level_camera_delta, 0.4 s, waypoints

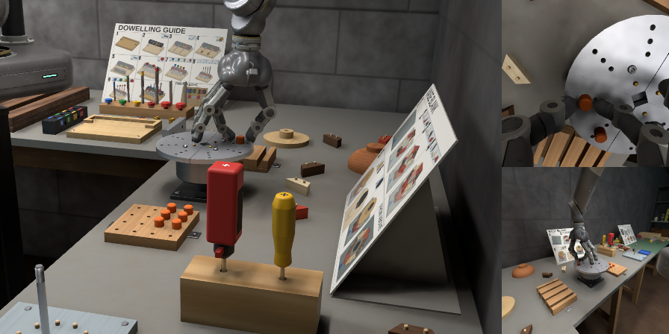R -12 340 1217, -4 100 -1, -99 -4 -13, 21, tips 0 -23 175, 30 95 176, 0 21 177, -30 94 176. Camera 478, 1 33 95, 100 -3 0

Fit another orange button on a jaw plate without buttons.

R484476464500492499502t500499500i500519489m500501501r500526485
